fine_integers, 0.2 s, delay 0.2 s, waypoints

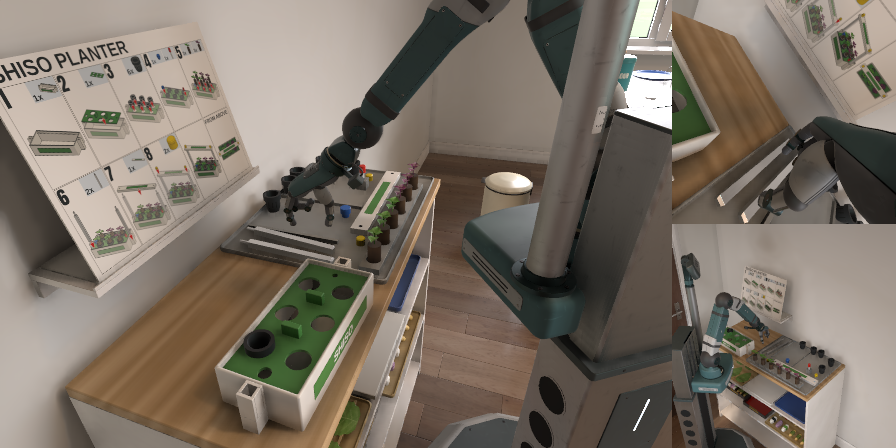R 314 452 968, 12 -4 -99, 35 94 0, 40, tips 15 9 125, 15 84 126, 6 43 74. Base. Camera -497 587 1438, 84 -20 -51, -25 -97 -4
31394,45189,96843,5337,29652,-337,4004,1483,859,12456,1494,8420,12565,632,4306,7444,0,0,0

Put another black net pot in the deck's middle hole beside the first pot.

46260,47506,96200,7452,28949,-651,3960,1480,851,12456,1497,8442,12565,634,4308,7412,8,0,-2
